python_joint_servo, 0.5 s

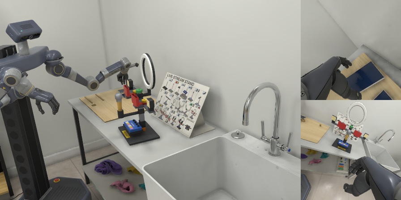R joints 94 82 -51 110 109 -93 -1, 349 -330 273, -7 16 -98, 91 42 0, 40, tips 15 19 125, 21 75 125, 4 74 125, -13 75 121, -28 77 110. L joints 54 59 -13 48 -26 -99 76, 373 702 61, 0 0 -100, 62 -79 0, 85, tips 15 3 124, 23 -97 125, 6 -97 125, -10 -41 66, -22 -39 60. Torso joints 521. Base. Camera 1226 -1553 828, -26 90 -36, 97 25 -8
right.servo_j([1.636, 1.426, -0.891, 1.914, 1.908, -1.628, -0.022])
right.gripper.move(0.040)
right.move_thumb(0.015, 0.019, 0.125)
right.move_index(0.021, 0.075, 0.125)
right.move_middle(0.004, 0.074, 0.125)
right.move_ring(-0.013, 0.075, 0.121)
right.move_little(-0.028, 0.077, 0.110)
left.servo_j([0.937, 1.025, -0.228, 0.838, -0.449, -1.733, 1.327])
left.gripper.move(0.085)
left.move_thumb(0.015, 0.003, 0.124)
left.move_index(0.023, -0.097, 0.125)
left.move_middle(0.006, -0.097, 0.125)
left.move_ring(-0.010, -0.041, 0.066)
left.move_little(-0.022, -0.039, 0.060)
torso.move(0.521)
base.move(0.000, 0.000, 0.000)

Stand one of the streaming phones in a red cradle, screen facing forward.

right.move_index(0.021, 0.075, 0.126)
right.move_ring(-0.013, 0.076, 0.121)
left.servo_j([0.926, 1.026, -0.225, 0.779, -0.450, -1.686, 1.358])
left.move_thumb(0.015, 0.003, 0.125)
